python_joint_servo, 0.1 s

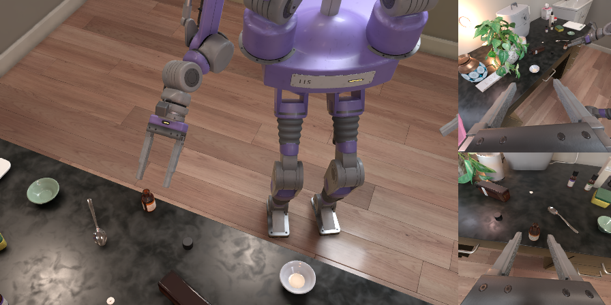R joints 41 26 162 30 36 148, 380 -482 67, 72 -31 -62, -40 -92 0, 55. L joints 11 14 103 57 80 88, 520 86 299, 25 -78 -58, -95 -32 1, 80. Torso joints 280. Camera 1028 -343 927, -64 3 -77, 5 100 0
right.servo_j([0.718, 0.454, 2.820, 0.520, 0.627, 2.590])
right.gripper.move(0.055)
left.servo_j([0.193, 0.239, 1.792, 0.997, 1.394, 1.541])
left.gripper.move(0.080)
torso.move(0.280)

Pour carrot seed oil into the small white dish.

right.servo_j([0.698, 0.529, 2.828, 0.494, 0.617, 2.622])
right.gripper.move(0.051)
